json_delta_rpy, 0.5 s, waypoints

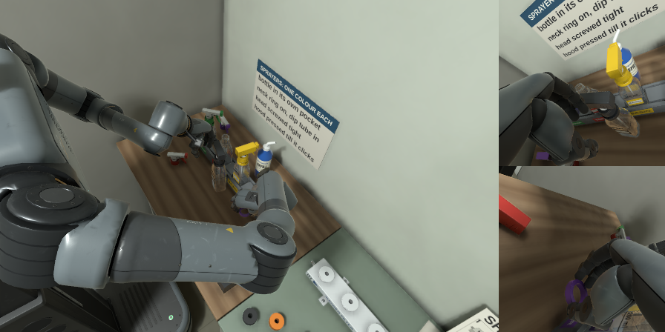R 513 -97 65, 18 14 -97, -53 85 2, 32, tips 16 23 123, 26 73 125, 6 71 124, -14 67 121. L 451 82 253, 0 0 -100, -90 -43 0, 39, tips 17 -19 123, 26 -74 124, 6 -74 125, -15 -75 121. Base. Camera 172 -465 907, 43 48 -77, 81 -58 9

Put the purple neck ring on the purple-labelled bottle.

{"right": {"position": {"x": 14.6, "y": 2.3, "z": 121.6}, "rotation": {"roll": 0.2, "pitch": 0.0, "yaw": 7.8}, "grip": 0.18, "thumb": {"thumb_x": 2.9, "thumb_y": 18.5, "thumb_z": -4.6}, "index": {"index_x": -1.0, "index_y": -13.1, "index_z": -3.1}, "middle": {"middle_x": 0.0, "middle_y": -5.1, "middle_z": -1.1}, "ring": {"ring_x": -0.1, "ring_y": -0.5, "ring_z": 0.0}}, "left": {"position": {"x": -0.3, "y": 0.2, "z": 0.0}, "thumb": {"thumb_x": 0.1, "thumb_y": -0.6, "thumb_z": 0.0}, "index": {"index_x": -0.2, "index_y": -0.1, "index_z": 0.0}, "middle": {"middle_x": 0.0, "middle_y": -0.1, "middle_z": 0.0}, "ring": {"ring_x": 0.2, "ring_y": -0.1, "ring_z": 0.0}}}
